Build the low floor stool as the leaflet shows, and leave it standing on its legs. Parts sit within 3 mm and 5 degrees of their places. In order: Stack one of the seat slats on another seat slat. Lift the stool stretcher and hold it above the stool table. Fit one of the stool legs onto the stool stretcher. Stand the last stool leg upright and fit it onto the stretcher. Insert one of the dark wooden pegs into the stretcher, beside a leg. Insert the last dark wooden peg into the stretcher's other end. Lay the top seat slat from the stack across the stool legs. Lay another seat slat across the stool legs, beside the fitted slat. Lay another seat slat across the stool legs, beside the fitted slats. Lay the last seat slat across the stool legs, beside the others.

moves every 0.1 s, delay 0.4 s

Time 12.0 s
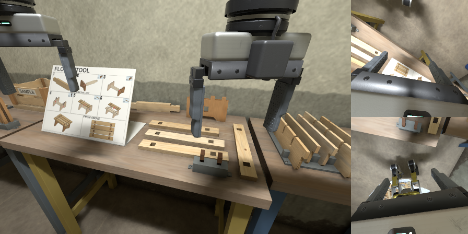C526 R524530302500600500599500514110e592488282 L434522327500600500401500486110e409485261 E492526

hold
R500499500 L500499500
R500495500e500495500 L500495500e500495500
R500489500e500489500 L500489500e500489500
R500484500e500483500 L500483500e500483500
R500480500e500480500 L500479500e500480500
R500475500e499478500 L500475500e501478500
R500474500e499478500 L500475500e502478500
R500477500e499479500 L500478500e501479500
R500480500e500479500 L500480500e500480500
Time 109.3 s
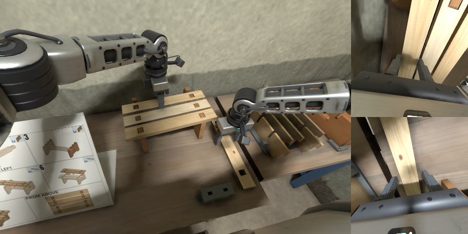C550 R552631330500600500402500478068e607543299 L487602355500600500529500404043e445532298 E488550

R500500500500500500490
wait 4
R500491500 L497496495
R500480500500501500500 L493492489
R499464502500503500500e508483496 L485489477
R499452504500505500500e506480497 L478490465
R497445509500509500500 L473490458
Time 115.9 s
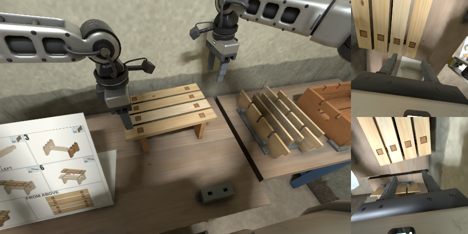C550 R536580367500600499470501595064e585526315 L467586322500600500529500404063e408515285 E488550

hold
hold
hold
hold
hold
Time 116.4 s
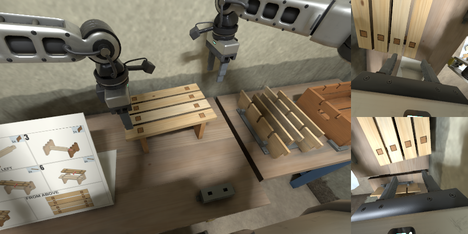C550 R536580367500600499470501595064e585526315 L467586322500600500529500404063e408515285 E488550

done
